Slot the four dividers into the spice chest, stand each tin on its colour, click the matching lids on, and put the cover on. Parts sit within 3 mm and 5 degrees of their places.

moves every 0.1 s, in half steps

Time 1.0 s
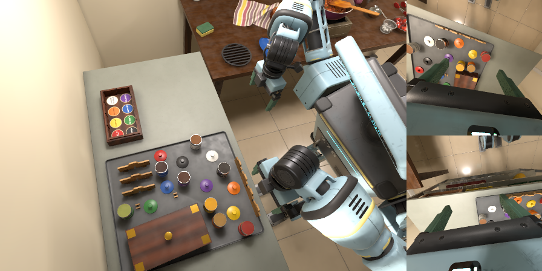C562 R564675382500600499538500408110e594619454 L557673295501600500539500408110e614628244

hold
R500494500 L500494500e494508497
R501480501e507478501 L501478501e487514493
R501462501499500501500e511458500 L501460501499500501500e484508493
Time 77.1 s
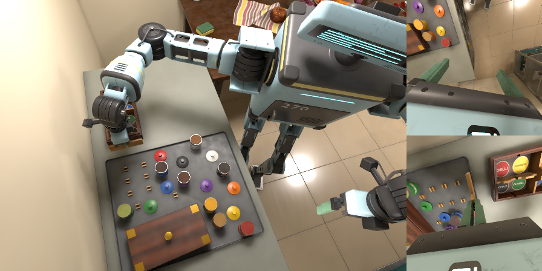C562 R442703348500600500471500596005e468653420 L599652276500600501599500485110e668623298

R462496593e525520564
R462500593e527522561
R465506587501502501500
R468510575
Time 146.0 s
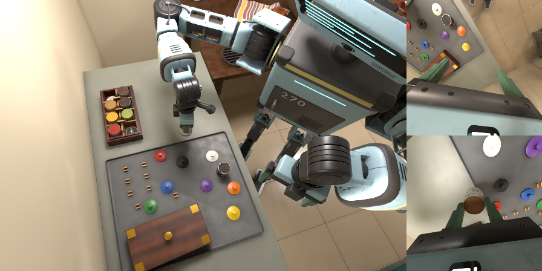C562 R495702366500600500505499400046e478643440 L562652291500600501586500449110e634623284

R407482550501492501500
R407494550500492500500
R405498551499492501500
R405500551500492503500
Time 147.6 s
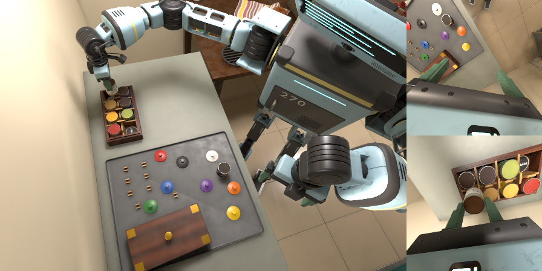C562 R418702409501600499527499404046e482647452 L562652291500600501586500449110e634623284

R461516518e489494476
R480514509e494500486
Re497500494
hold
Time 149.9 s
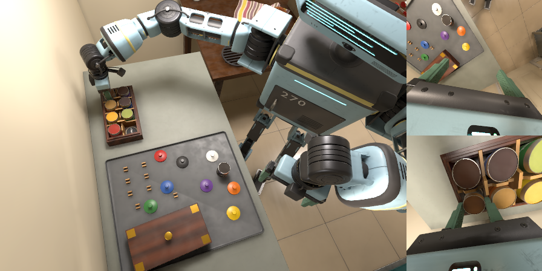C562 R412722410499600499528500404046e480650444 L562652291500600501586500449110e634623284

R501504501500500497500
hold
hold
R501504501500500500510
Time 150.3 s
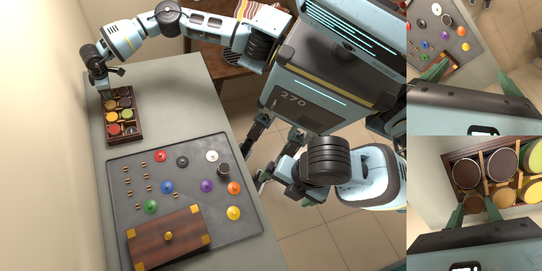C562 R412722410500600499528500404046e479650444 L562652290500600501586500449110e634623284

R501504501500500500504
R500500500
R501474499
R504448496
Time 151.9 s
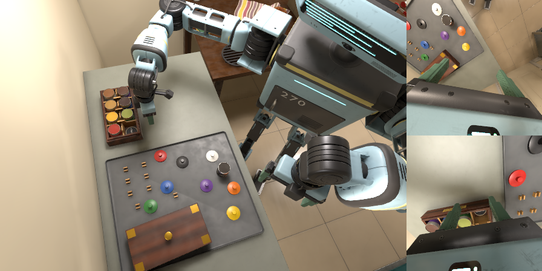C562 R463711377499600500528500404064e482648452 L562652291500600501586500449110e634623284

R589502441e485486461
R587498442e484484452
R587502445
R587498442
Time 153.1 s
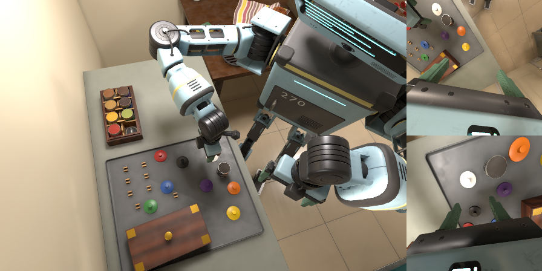C562 R520711339499600500528500404064e478640404 L562652291500600500586500449110e634623284

R580506446
R571510454
R553514464
R535520478
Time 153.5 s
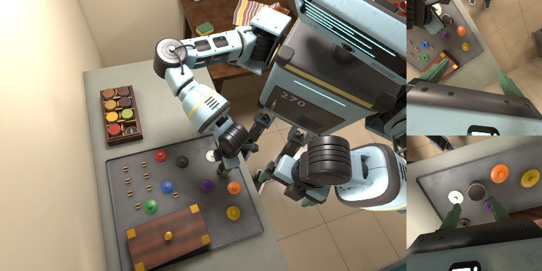C562 R534714330499600500528500404064e484640387 L562652290500600501586500449110e634623284

R518514490
hold
hold
hold
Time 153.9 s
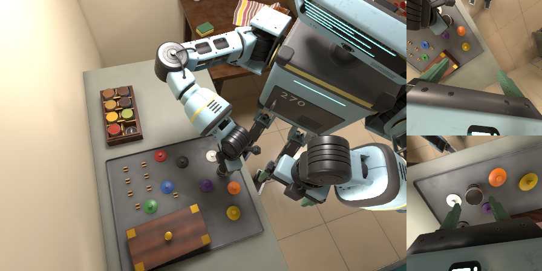C562 R535715329500600500528500404064e485641384 L562652291500600501586500449110e634623284

hold
hold
R499500501
hold
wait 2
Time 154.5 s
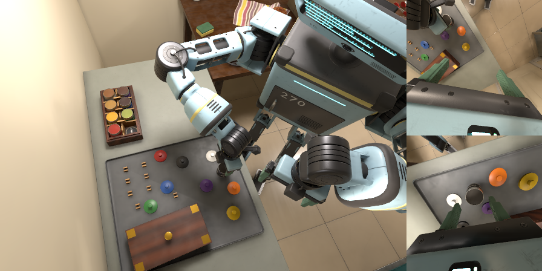C562 R535715329500600500528500404064e485641384 L562652291500600501586500449110e634623284

R501512499
R503526500
R503538500
R503538500
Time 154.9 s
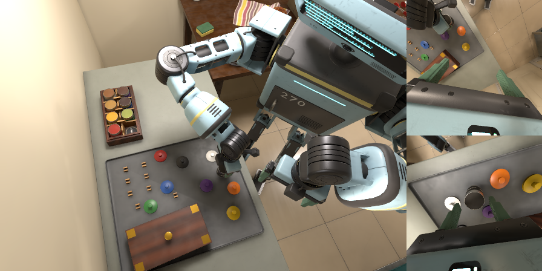C562 R535721329500600500528500404064e485644383 L562652291500600501586500449110e634623284

R500528500
R500516500500500500460e503502497
R500508500500500500460
R500504500500500500460
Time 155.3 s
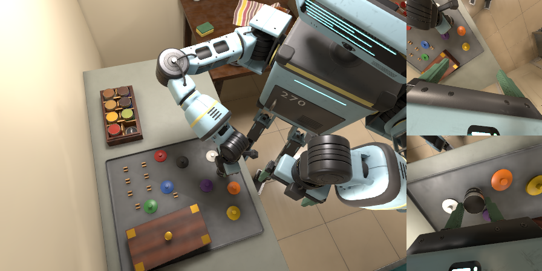C562 R535724329500600500528500404047e485645382 L562652291500600500586500449110e634623284

R500502500501500499460
R500502500501500499490
R501502501500500500490
R501502501500500500490
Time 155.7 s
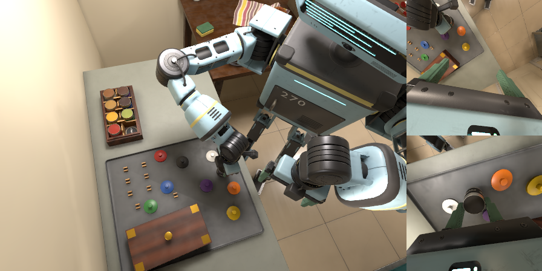C562 R535724329500600500528500404047e485645382 L562652291500600501586500449110e634623284

hold
hold
R500472500
R499440501
R487420505
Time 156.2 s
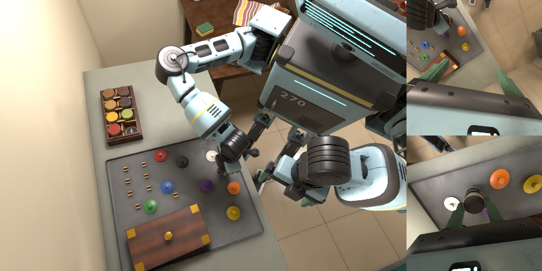C562 R535718329500600500528500404047e485642384 L562652290500600501586500449110e634623284

R472418512
R447428522
R427446531500500500500e476474576
R413466537e476486584
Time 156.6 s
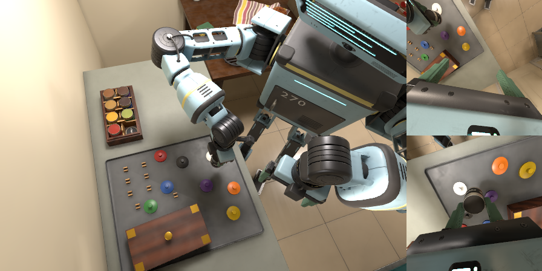C562 R525703334500600500528500404047e481636396 L562652290500600501586500449110e634623284

R406480538
R404492541
R404496541
R404500541
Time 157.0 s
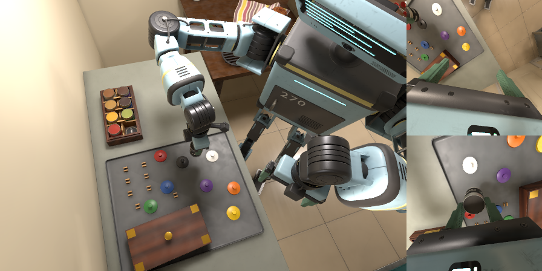C562 R505700343501600500528500404047e477637414 L562652290500600501586500449110e634623284

R405500540
R404500541e499510565
R402500540e502508557
R404500541e504506551
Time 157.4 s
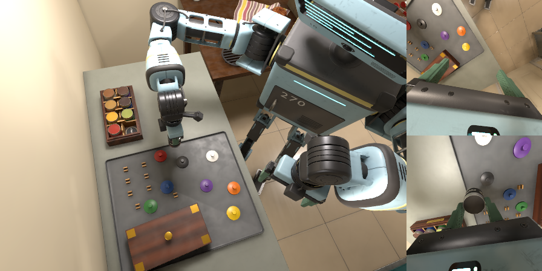C562 R484700352501600500528500404047e477640428 L562652290500600501586500449110e634624284

R404498541
R405500540
R405504540
R404500538
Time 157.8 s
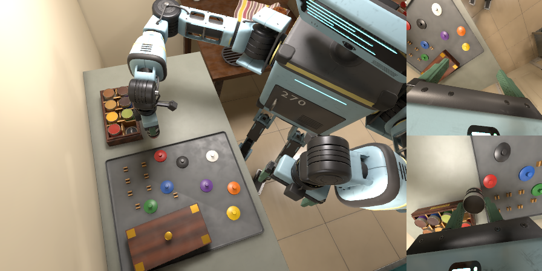C562 R463700361501600500528500404047e478642436 L562652290500600501586500449110e634623284

R405502540
R414506540
R425510534
R443516523
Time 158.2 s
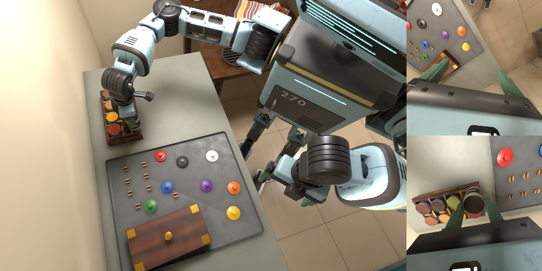C562 R444701369501600500528499404047e478644438 L562652291500600501586500449110e634623284

R462518514
R483512506
hold
R500498500
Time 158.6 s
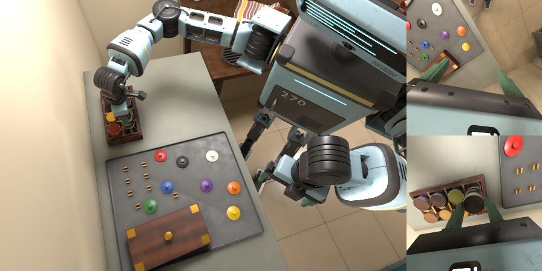C562 R439704371500600500528500404047e478644438 L562652291500600501586500449110e634623284

hold
hold
hold
R500512497
R500526497500502500500
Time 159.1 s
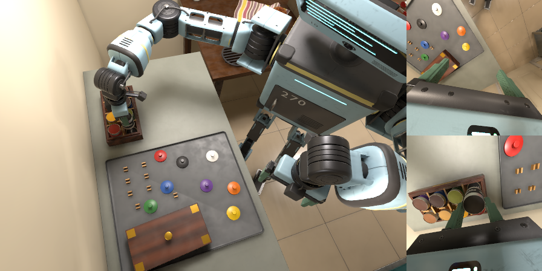C562 R439706371500600500528500404047e478645437 L562652291500600501586500449110e634623284

R500544497
R499558499
R500562500e498506493
R500556500
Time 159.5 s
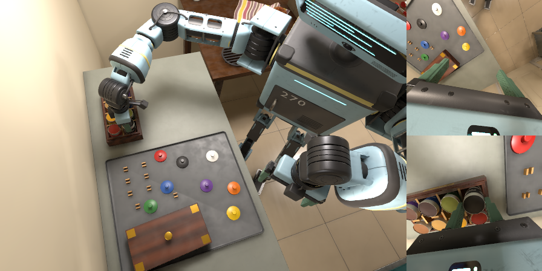C562 R439718371500600500527500404047e478646436 L562652290500600501586500449110e634623284

R501540499
R500524500
R501512501
hold
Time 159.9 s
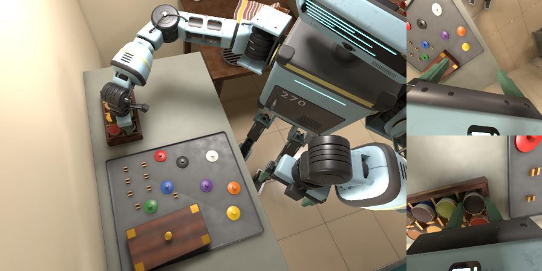C562 R439722370500600500527500404047e477647434 L562652291500600501586500449110e634623284

hold
R500506500499500499500
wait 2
R500504500
R500502500500500500510
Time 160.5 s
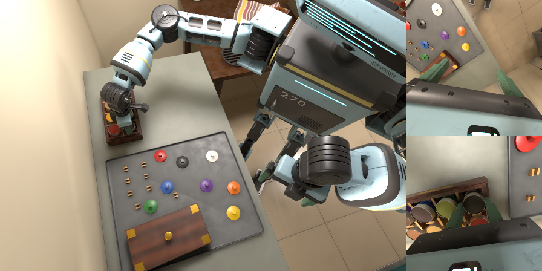C562 R439722370500600499527499404047e477648435 L562652291500600501586500449110e634623284

R500502500500500500503
R500498500
R500472503
R506448497
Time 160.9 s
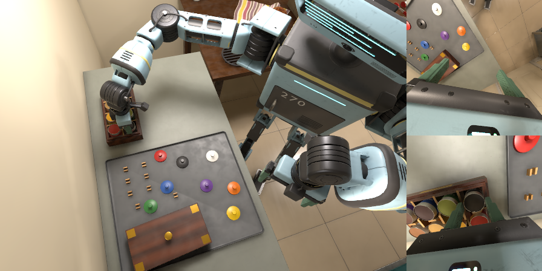C562 R439718371500600499527499404050e477647435 L562652290500600501586500449110e634623284

R530448476
R558464456500500500478
R577478441
R586492435e495490465
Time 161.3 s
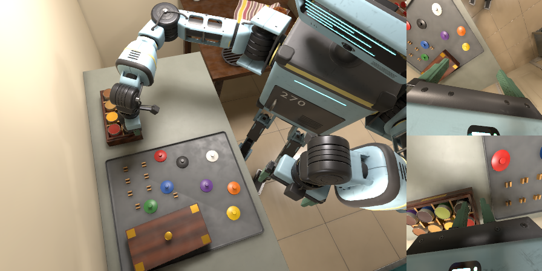C562 R452711361500600499527499404028e477645434 L562652290500600501586500449110e634623284

R588504432e494488451
R587514434
R575530444
R558548459
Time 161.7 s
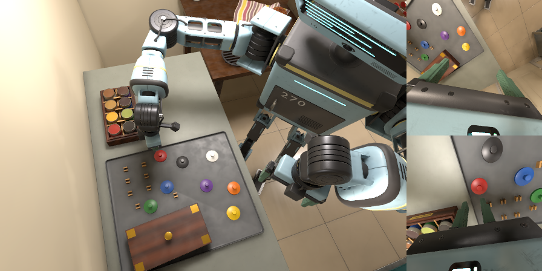C562 R469716347500600500527500404028e476644424 L562652290500600501586500449110e634623284

R536550473
R518544487
R504526496
R500510500
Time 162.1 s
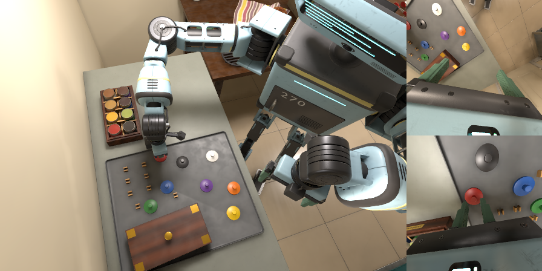C562 R473723345500600500527500404028e476647419 L562652291500600501586500449110e634623284

hold
hold
R497514500
R493528502
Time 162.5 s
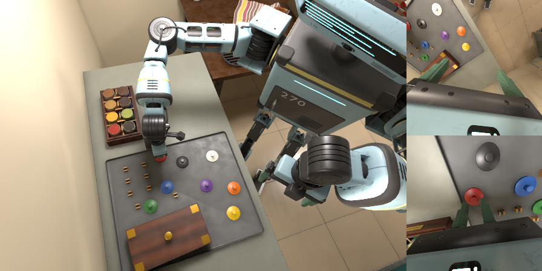C562 R472725345500600500527500404028e476647419 L562652291500600501586500449110e634623284

R496540502
R499544501
R500534500e501506487
R500518500500500500472
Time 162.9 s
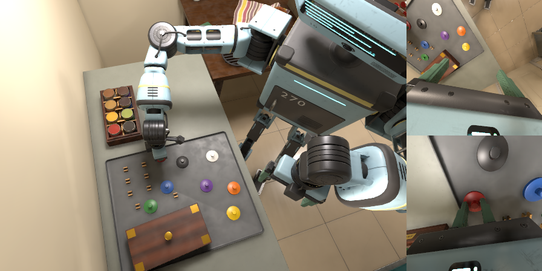C562 R472733345500600500527500404028e476650417 L562652291500600500586500449110e634623284

R499506499500500500500
hold
hold
R500502500
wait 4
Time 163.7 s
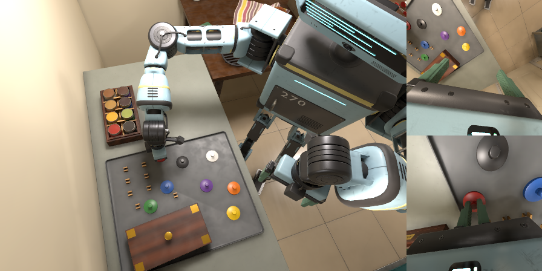C562 R472733345500600500527500404014e476650416 L562652291500600501586500449110e634623284

R500476500
R499446501
R493422502
R486418506
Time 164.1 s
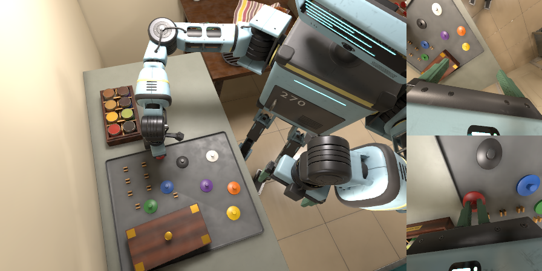C562 R471724345500600500527500404014e476647419 L562652290500600501586500449110e634623284

R468420514
R448428523
R432444532
R422462536
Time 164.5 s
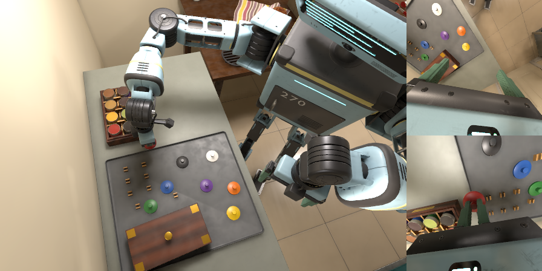C562 R461708350500600500527499404014e476643425 L562652291500600501586500449110e634623284

R414480540e500492514
R411492540
R411500540
R412504538
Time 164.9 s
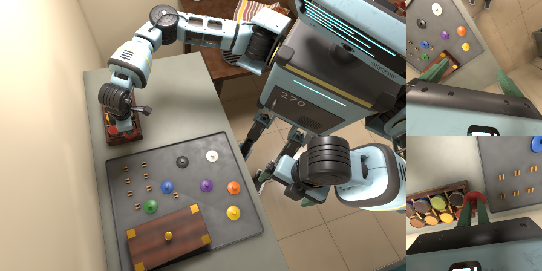C562 R442705359501600499528499404014e476643427 L562652290500600501586500449110e634623284

R419508537
R429510532
R447516524
R464518515
